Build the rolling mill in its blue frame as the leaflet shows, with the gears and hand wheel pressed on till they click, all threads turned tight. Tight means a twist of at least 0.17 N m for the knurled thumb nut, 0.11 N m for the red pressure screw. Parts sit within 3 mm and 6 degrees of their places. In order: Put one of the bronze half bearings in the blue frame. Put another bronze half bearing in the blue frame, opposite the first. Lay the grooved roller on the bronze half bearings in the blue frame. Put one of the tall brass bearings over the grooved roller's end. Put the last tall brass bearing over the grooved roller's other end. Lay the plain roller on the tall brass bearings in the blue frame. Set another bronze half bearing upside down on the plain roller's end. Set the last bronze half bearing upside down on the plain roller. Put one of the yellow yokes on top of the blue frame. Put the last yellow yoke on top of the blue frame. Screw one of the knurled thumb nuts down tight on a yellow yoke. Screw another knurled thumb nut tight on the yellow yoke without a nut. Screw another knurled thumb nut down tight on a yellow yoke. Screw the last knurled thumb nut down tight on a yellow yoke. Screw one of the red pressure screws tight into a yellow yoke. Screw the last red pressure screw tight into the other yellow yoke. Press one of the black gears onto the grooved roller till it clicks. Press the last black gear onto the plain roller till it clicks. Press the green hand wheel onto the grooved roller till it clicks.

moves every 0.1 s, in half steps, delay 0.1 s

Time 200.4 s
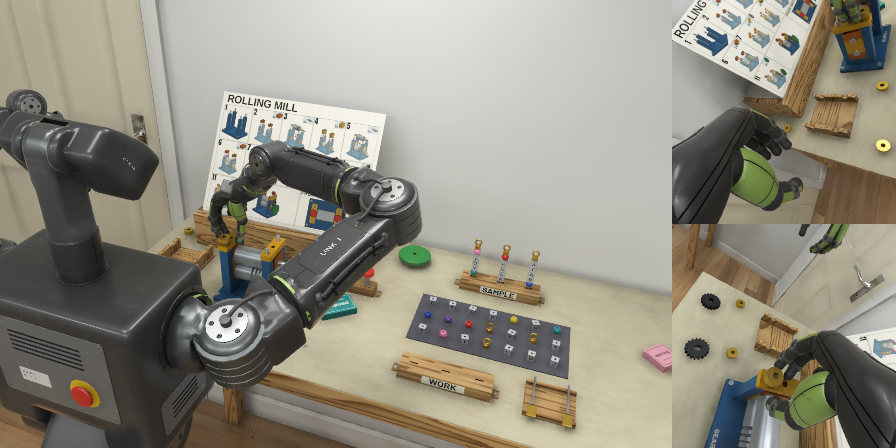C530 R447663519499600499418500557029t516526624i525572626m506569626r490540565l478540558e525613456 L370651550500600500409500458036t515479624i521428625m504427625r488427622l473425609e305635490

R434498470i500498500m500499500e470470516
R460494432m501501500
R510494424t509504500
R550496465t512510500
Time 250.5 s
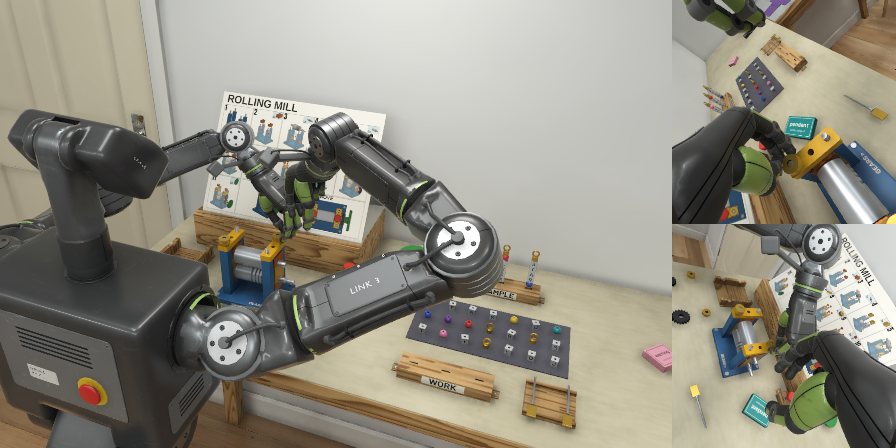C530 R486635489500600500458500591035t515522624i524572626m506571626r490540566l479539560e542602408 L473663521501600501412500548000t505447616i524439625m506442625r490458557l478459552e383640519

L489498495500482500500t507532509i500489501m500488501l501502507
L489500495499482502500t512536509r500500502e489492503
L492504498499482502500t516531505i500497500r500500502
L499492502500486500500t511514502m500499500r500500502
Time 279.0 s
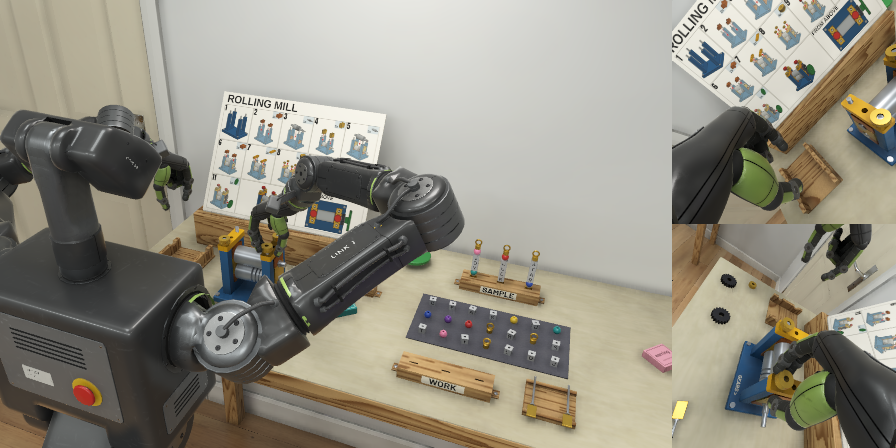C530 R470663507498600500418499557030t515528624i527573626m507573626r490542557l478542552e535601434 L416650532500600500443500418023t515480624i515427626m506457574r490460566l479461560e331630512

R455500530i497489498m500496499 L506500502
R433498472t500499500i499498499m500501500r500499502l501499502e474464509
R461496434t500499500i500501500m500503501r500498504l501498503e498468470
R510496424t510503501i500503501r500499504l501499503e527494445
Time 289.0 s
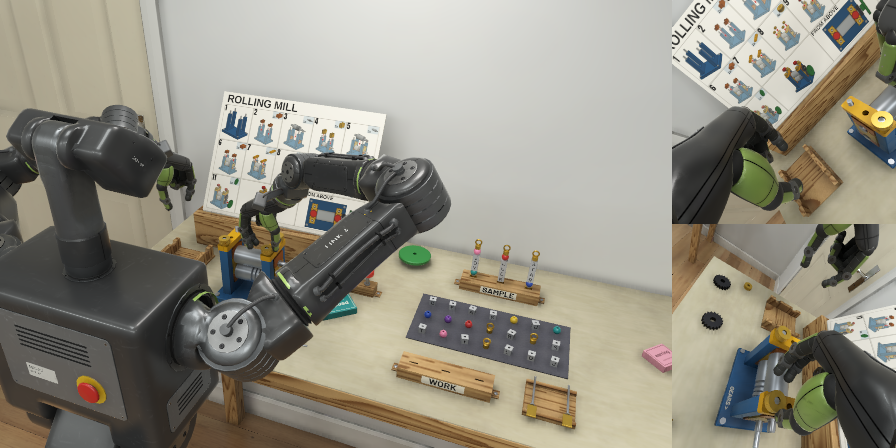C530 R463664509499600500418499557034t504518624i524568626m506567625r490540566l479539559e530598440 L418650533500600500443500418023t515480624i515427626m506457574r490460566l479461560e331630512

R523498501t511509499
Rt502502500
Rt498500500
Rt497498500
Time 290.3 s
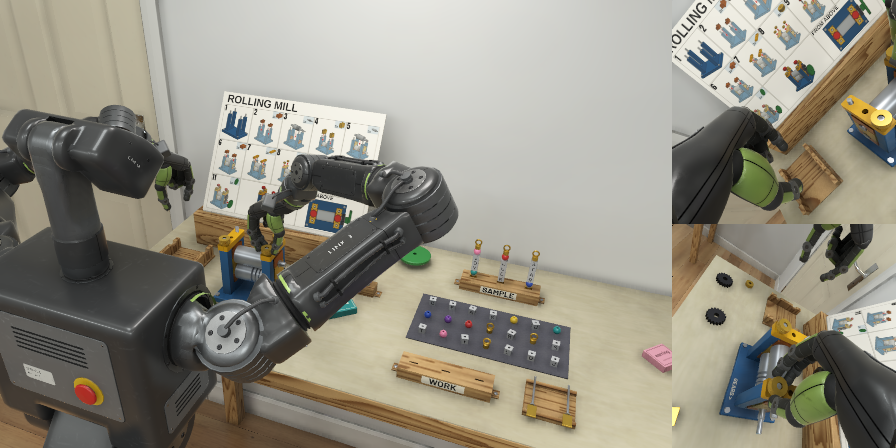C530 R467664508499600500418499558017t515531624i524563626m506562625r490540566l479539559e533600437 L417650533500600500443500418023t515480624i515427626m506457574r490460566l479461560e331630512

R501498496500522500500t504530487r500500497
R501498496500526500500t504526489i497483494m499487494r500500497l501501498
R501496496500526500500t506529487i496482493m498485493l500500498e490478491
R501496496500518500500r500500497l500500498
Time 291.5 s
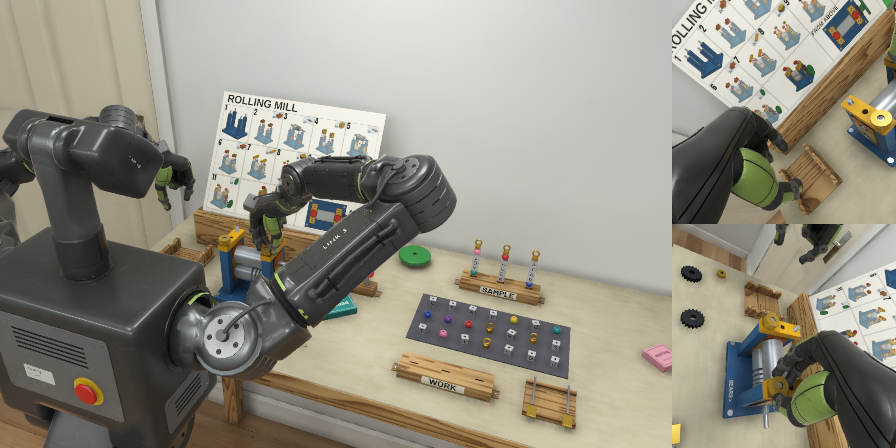C530 R467664508499600500437499577014t511533623i525563626m505561625r490541557l479541552e530594434 L417650533500600500443500418023t515480624i515427626m506457574r490460566l479461560e331630512

R499496496500522500500i495482493r500502499l500501500e496494499
R499496496500522500500e496496501
R499496496500514500500
R501496496500506500500t512528488
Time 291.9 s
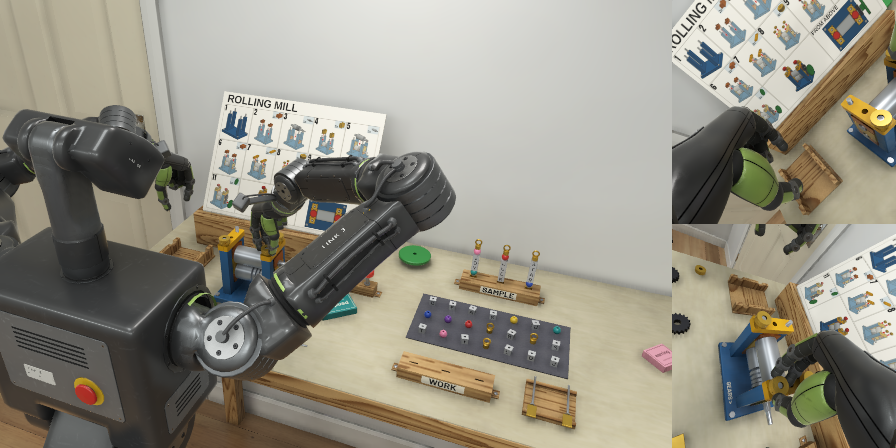C530 R467664508499600500449499586013t511534623i525562625m505562625r490543556l478542551e530593434 L417650533500600500443500418023t515480624i515427626m506457574r490460566l479461560e331630512

hold
hold
R499496496500510500500e501502502
R499496496500518500500e501504504
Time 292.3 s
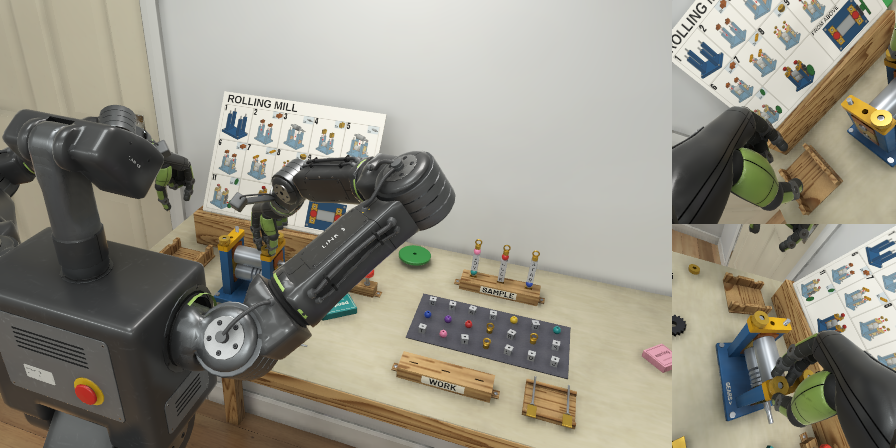C530 R467664508499600500451499587014t512534623i525562626m505562625r490543556l478542551e530592433 L417650533500600500443500418023t515480624i515427626m506457574r490460566l479461560e331630512

R499496496500522500500t512529487i495481492
R499496496500522500500
R499496496500522500500e494496505
R501496496500522500500e500506506
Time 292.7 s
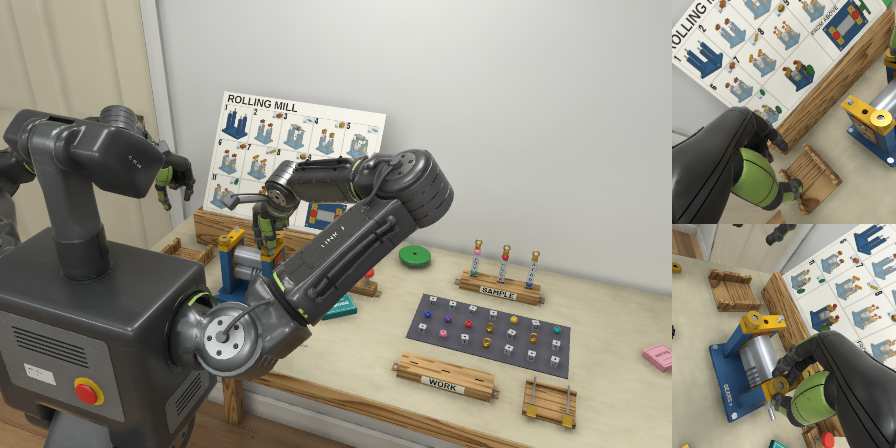C530 R467664507499600500464499593014t512533624i524562626m505562625r490543556l478542551e529591434 L417650533500600500443500418023t515480624i515427626m506457574r490460566l479461560e331630512

hold
R501496496500506500500t513529487m501484492
hold
hold
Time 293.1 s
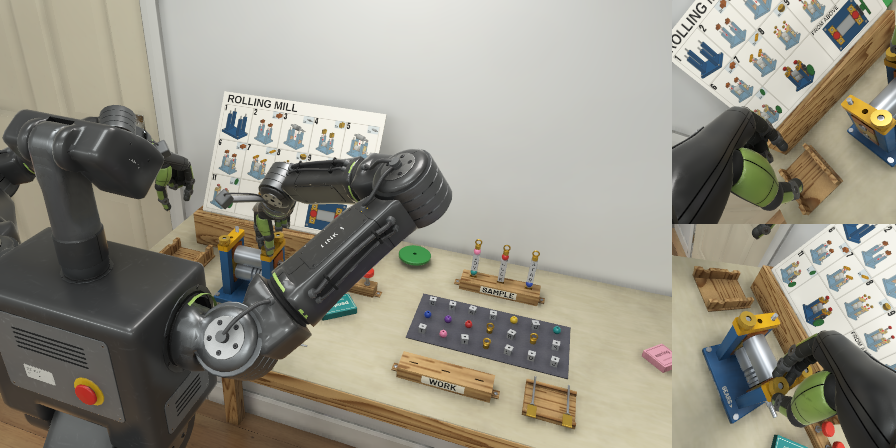C530 R467664507499600500472499596014t512533624i524562626m505563625r490543556l478542551e529592435 L417650533500600500443500418023t515480624i515427626m506457574r490460566l479461560e331630512

R499496496500512500500
R497496495500522500500
R497496495500518500500t514529487
hold
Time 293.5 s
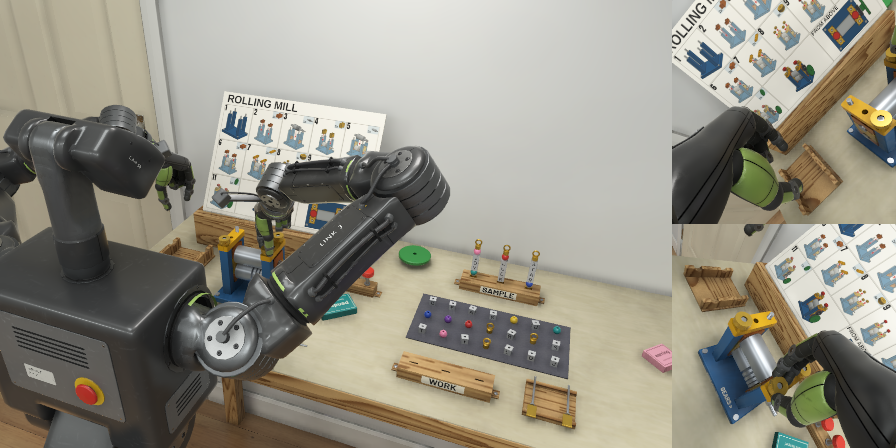C530 R467664508499600500480499598015t512533624i524562626m507563625r490543556l478542551e528591435 L417650533500600500443500418023t515480624i515427626m506457574r490460566l479461560e331630512

hold
R499496496500494500500t512523491i497485495m498487494
R499496498500486500500t504508498i499495498m499495498
R499494498500482500500t500499500i500501500m500501500
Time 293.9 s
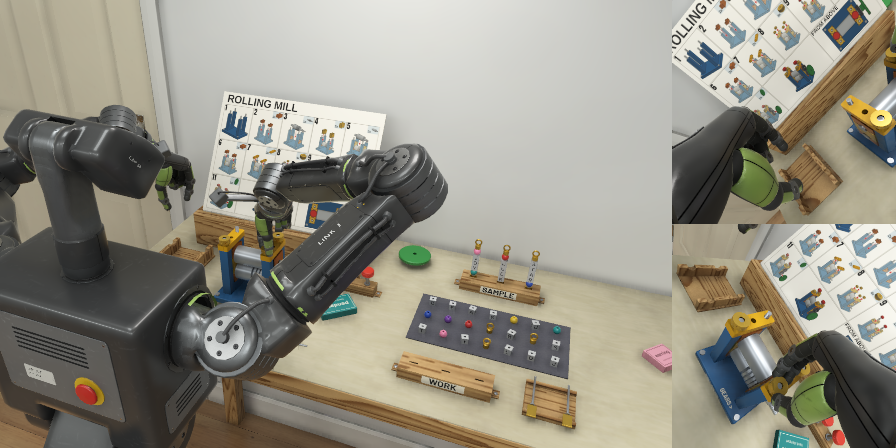C530 R467664508499600500481499598015t512533624i524562626m507563625r490543556l478542551e527591435 L417650533500600500443500418023t515480624i515427626m506457574r490460566l479461560e331630512

R498494499500482500500t500497500i500503500m501503500
R498494499500482500500t500495500i500505500m501505500
R500494500500484500500t502490500i500509500m500509500r500498504l501498503
R500486500500490500500t503492500i500506500m500506500l500499503
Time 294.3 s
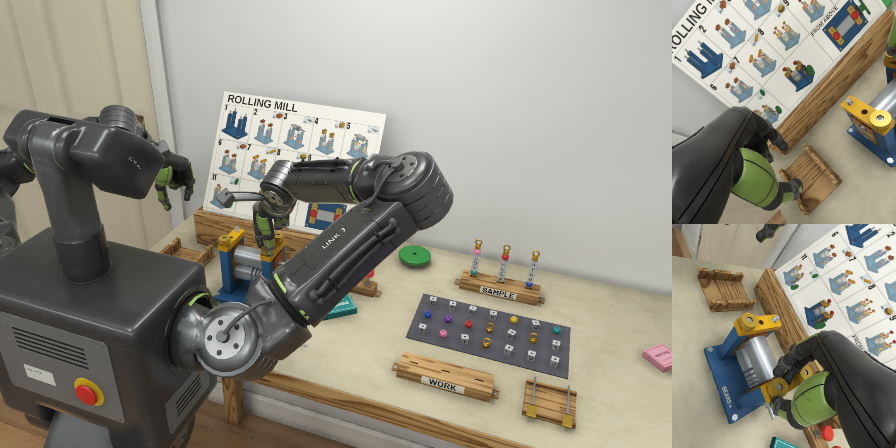C530 R467664508499600500467499595022t512529624i524566626m507566625r490543556l478542551e530593435 L417650533500600500443500418023t515480624i515427626m506457574r490460566l479461560e331630512

R501478498t502495501m499503500r500498507l500499504
R501468498t501499501r500500504l500499502
R501462498t501501500m499499500r500500504l500500502
R501458498r500500502l501498503e495486490
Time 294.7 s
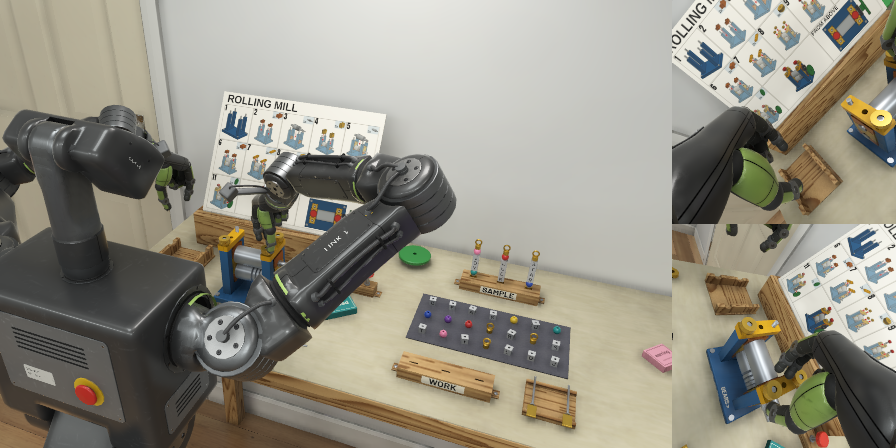C530 R467660508499600500463500593036t514521625i524572626m507572626r490541562l478540555e530593434 L417650533500600500443500418023t515480624i515427626m506457574r490460566l479461560e331630512

R501460496r500500502e495486490
R499474498r500500502l501499503
Rr500499501
Rr500499501
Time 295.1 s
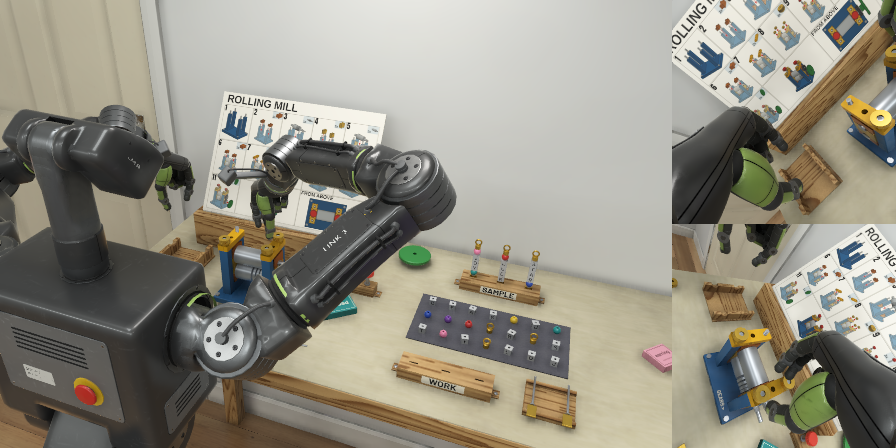C530 R467652508499600500463499593034t515523624i524572626m506571626r490541565l479538558e530591432 L417650533500600500443500418023t515480624i515427626m506457574r490460566l479461560e331630512

R501500498
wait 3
R501500498
hold
hold
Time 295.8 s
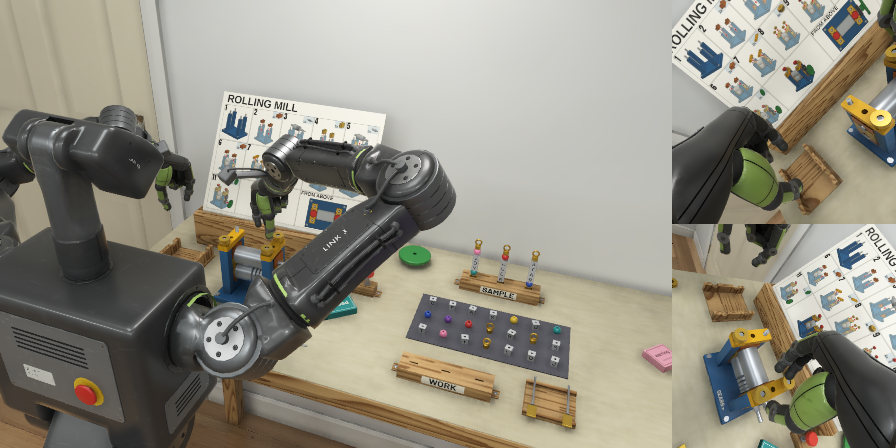C530 R467652508499600500463500593034t515523624i524572626m506571626r490540566l479539559e530591432 L417650533500600500443500418023t515480624i515427626m506457574r490460566l479461560e331630512

hold
R509502517500498500500
R518506539500494500500
R519508547501494498500
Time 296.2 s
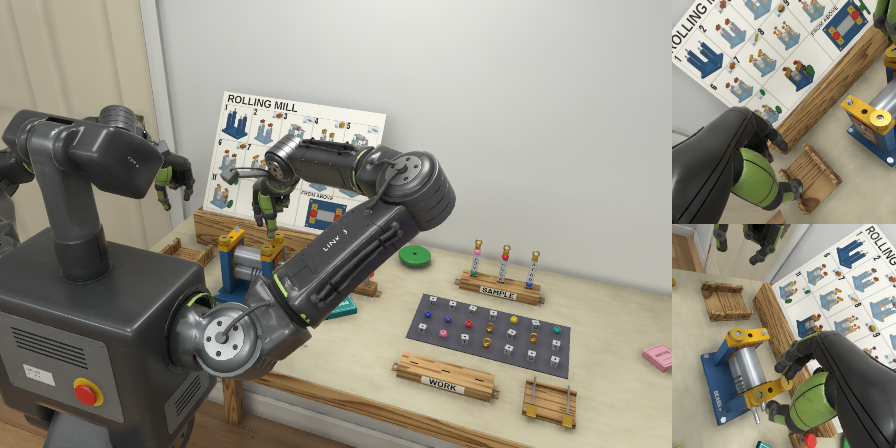C530 R468653511499600500462500593034t515523624i524572626m506571626r490540566l479539559e530592433 L417650533500600500443500418023t515480624i515427626m506457574r490460566l479461560e331630512

R516506543501494498500
R512504535
R510502528500496500500
R506500514
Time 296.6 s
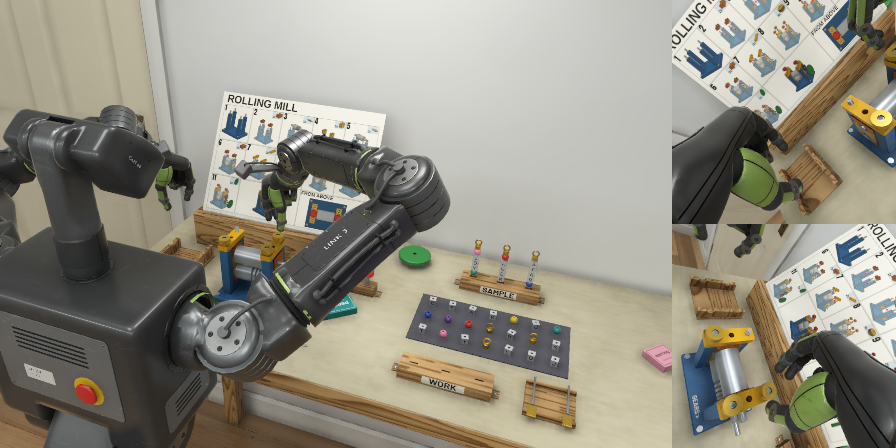C530 R471655520500600500459500591034t515523624i524572626m506571626r490540566l479539559e530596439 L417650533500600500443500418023t515480624i515427626m506457574r490460566l479461560e331630512

R503500503
hold
R501498498
R501500498e496494501
R499516496
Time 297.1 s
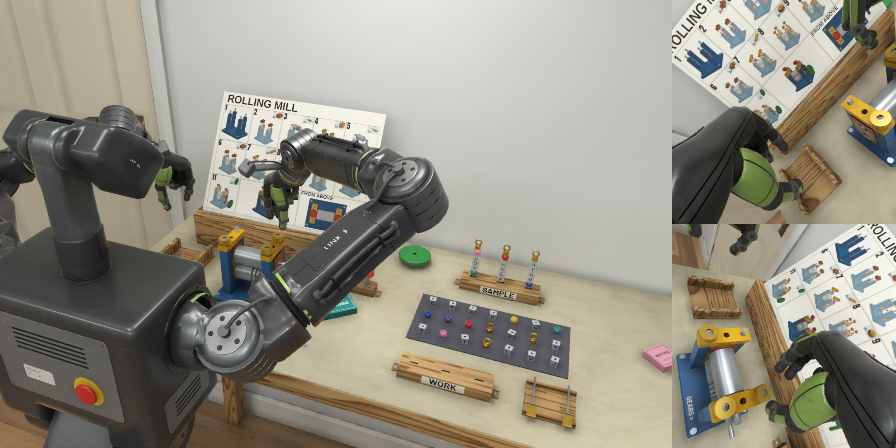C530 R472655521500600500458500591034t515523624i524572626m506571626r490540566l479539559e529597440 L417650533500600500443500418023t515480624i515427626m506457574r490460566l479461560e331630512

R497530495502500499500
R499534496
R499526496
R499520496
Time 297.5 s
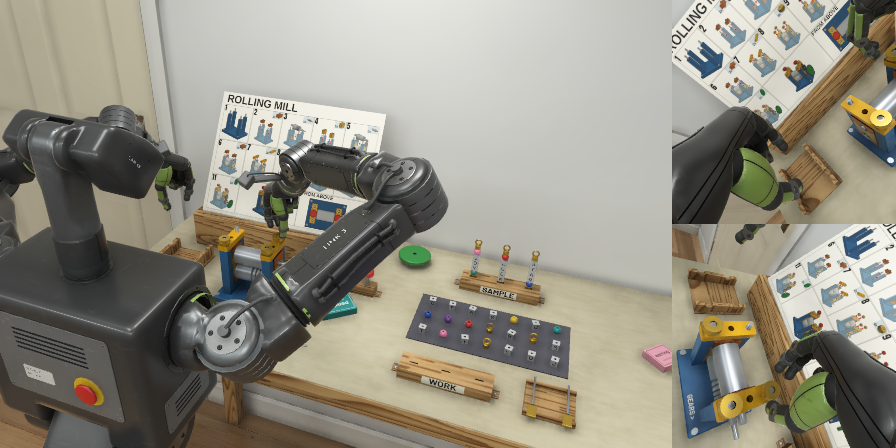C530 R472661521500600500458500591034t515523624i524572626m506571626r490540566l479539559e529598441 L417650533500600500443500418023t515480624i515427626m506457574r490460566l479461560e331630512

R499514496
hold
R501500498
hold
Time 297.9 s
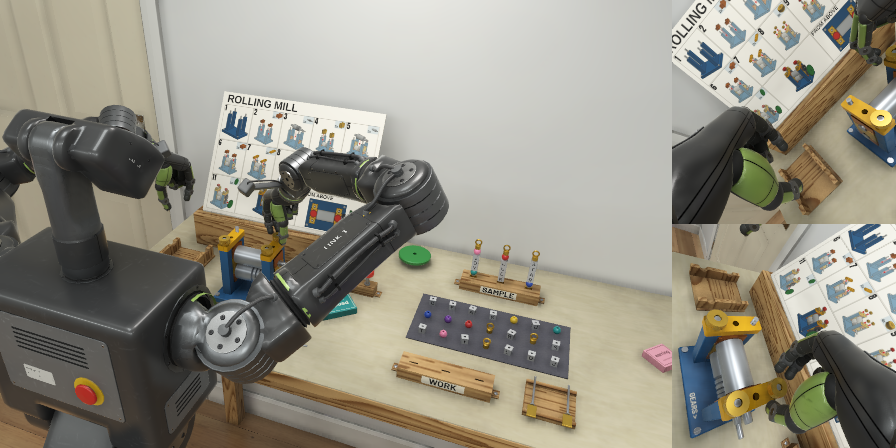C530 R472664521500600500458500591034t515523624i524572626m506571626r490540566l479539559e530599441 L417650533500600500443500418023t515480624i515427626m506457574r490460566l479461560e331630512

hold
R500498494502502501500t500504500i500494500m500495500
R500500492
Rt500504500i500494500m500494500
Rt500504500i500494500m500494500
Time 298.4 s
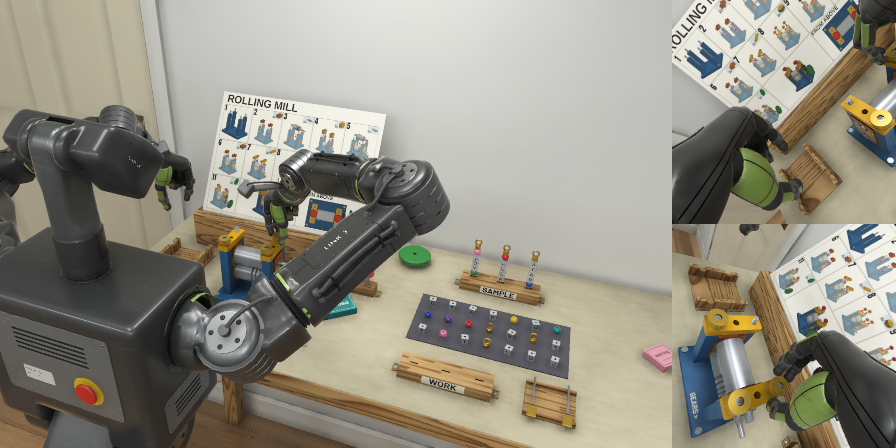C530 R472664520500600501459499591026t515526624i524567626m506567626r490540566l479539559e530599441 L417650533500600500443500418023t515480624i515427626m506457574r490460566l479461560e331630512

Ri500494499m500494499
Rt500504500i499499499m500500499
Rt500504500
Rt500504500
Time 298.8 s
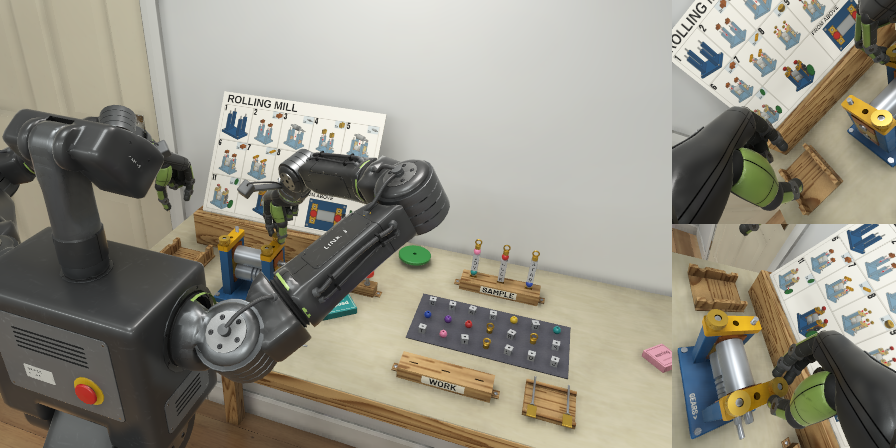C530 R472664520500600501459499591020t515530624i524564625m506564625r490540566l479539559e530599441 L417650533500600500443500418023t515480624i515427626m506457574r490460566l479461560e331630512

Rt501509497i499493498m500493498r500500499l500500499
Rt502519493i498486496m500486495r500500497l500500498
R501496498500510500500t503528488i498481494m499482493l501500497
R499496496502522501500r500500497e484474499
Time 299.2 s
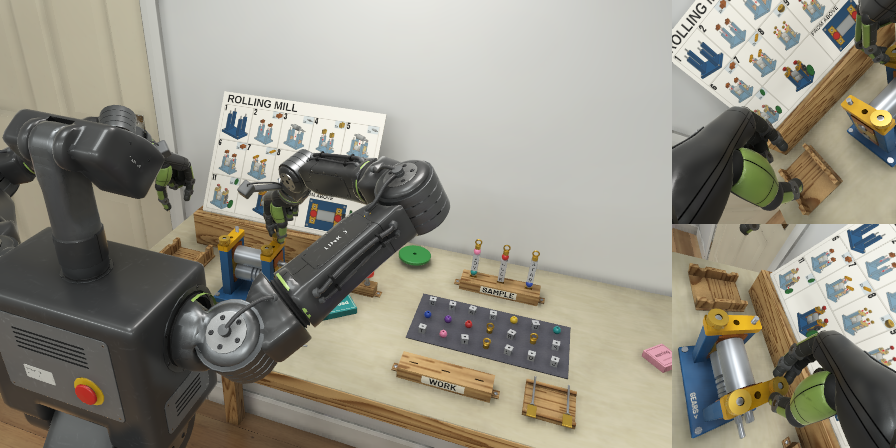C530 R472664520500600501459499591016t515532624i523563625m506563625r490540564l479539558e530599441 L417650533500600500443500418023t515480624i515427626m506457574r490460566l479461560e331630512

R499496496502528501500t503528488r500500497l501501497
R499496496500526500500r500500497
R501496498500518500500t505528488r500500497l500500498
Rt506528488r500500497l500500498
